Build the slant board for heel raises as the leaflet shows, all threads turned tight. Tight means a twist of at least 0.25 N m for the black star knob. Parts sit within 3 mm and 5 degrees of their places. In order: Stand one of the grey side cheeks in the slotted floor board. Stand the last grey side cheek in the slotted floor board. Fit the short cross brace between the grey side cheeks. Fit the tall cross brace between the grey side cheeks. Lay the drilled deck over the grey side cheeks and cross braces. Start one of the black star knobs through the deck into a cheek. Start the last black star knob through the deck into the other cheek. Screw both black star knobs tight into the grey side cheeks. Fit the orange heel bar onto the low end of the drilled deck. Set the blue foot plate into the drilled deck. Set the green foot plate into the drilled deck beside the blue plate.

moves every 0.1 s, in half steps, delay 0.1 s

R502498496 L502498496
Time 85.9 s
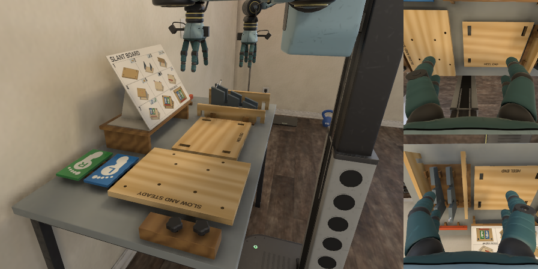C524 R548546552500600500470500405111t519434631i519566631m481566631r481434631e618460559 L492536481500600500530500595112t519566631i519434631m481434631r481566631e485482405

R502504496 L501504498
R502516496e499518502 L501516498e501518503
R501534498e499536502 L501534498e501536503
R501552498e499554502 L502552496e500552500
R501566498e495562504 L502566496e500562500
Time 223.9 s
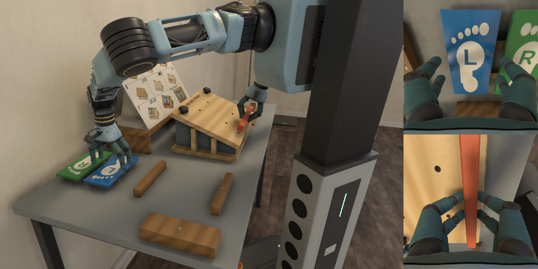C524 R543592502468594510590533472015t519484630i519516630m481516630r481484630e621530543 L425607436500600500405500530096t519556631i519444631m481444631r481556631e466512384

R496518500
R495520502
R495522502
R496516503
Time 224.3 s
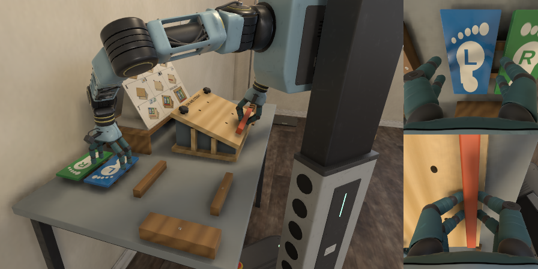C524 R542595502468594510590533472015t519484630i519516630m481516630r481484630e620531542 L425607436500600500405500530096t519556631i519444631m481444631r481556631e466512384

hold
hold
L503498499
hold
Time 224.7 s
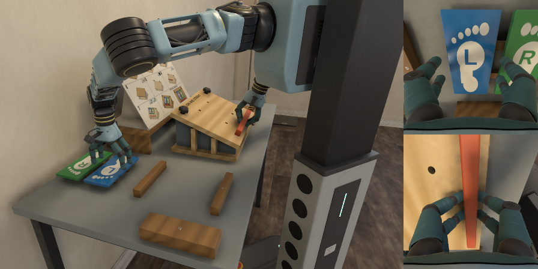C524 R542596502468594510590533472015t519484630i519516630m481516630r481484630e620532542 L425607436500600500405500530096t519556631i519444631m481444631r481556631e466512384

hold
Rt500509497i500482492m500483493r500516493 L503522499
R503496499t501500500i500499500m500499500r500499500 L501544498503498499500e475486532
R506484497t500498500i500502500m500502500r500498500 L501544498
R513466498t500496500i500504500m500504500r500496500
R522436505497502501500t499491500i500510500m500509500r500491500 L503508499
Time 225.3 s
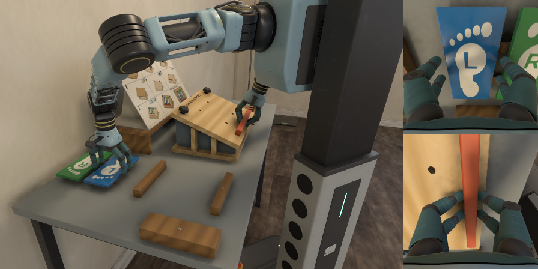C524 R542596502468594510590533472019t519482630i519518631m481518631r481482630e620532542 L425612436501600501404500529096t519556631i519444631m481444631r481556631e463511388

R529412523493506501500t500490501i500510500m500510500r500490501
R525406566482514499500t500493501r500493501
R513416612472522496500i500503500m500504500
R503426648463528496500
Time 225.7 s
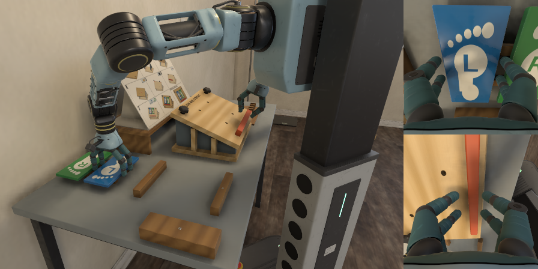C524 R545585505468594508589533468038t519473631i519527631m481527631r481474631e625526544 L425613436501600501404500529096t519556631i519444631m481444631r481556631e463510388

R498432666459532496500r500499500
R498432670458534497500
R498432670458534497500
R499434668460534498500
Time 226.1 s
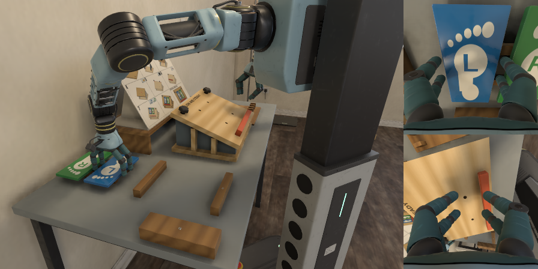C524 R545574529471595493583521448039t519472631i519528631m481528631r481472631e637519545 L425613436501600501404500529096t519556631i519444631m481444631r481556631e463510389

R499436664461532497500
R500444644465528497500
R500454616471524498500
R501470573
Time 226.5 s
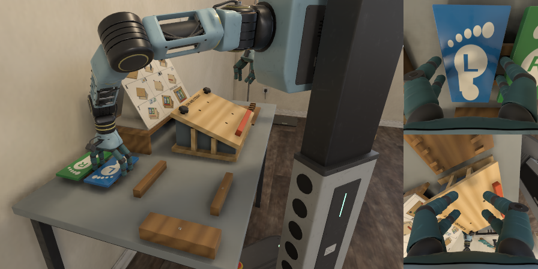C524 R545564555470593477573506432039t519472631i519528631m481528631r481472631e635516546 L425613436500600501404500529096t519556631i519444631m481444631r481556631e463510388

R502486538491508500500 L503498499
hold
hold
hold
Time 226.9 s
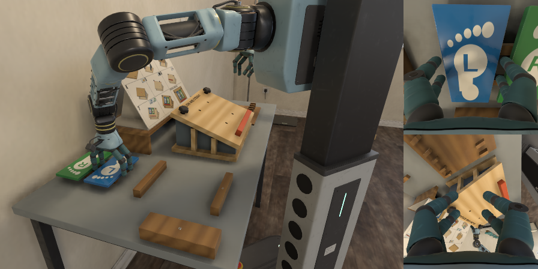C524 R545560564469590471568500427039t519472631i519528631m481528631r481472631e631515547 L425613436500600501404500529096t519556631i519444631m481444631r481556631e463510388

hold
Lt500496500i500505500m500505500r500495500
hold
Lt500496500i500505500m500505500
Lt500496500i500504500m500504500r500496500
Lt500496500i500508501m500508501r500492501
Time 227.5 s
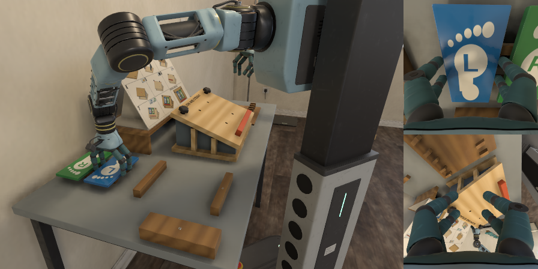C524 R544560565469591471568500427039t519472631i519528631m481528631r481472631e631515547 L425613436501600501404500529087t519552631i519448631m481448631r481552631e463510388

Lt500486501i500523501m500523501r500477501
Lt500477500i500537497m500538497r500463497
Lt500476499i500537496m500538496r500462496
L503480499t500478500i500534497m500535497r500465497
L504448500t500480500i500532498m500533498r500467498
L521410495t500482500i500529498m500530498r500470498
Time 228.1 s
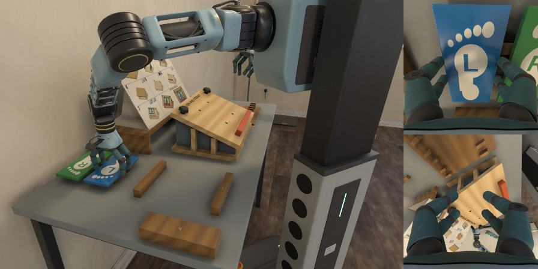C524 R544560565469591471568500427039t519472631i519528631m481528631r481472631e631515547 L425612436501600501404500529083t519550631i519450632m481450631r481550631e463510388

L545378488t500484501i500527499m500528499r500472499
L577366485499504502500i500526499m500527499r500474499
L604364486498512504500t500485500i500525499m500526499
L625374501499526506500
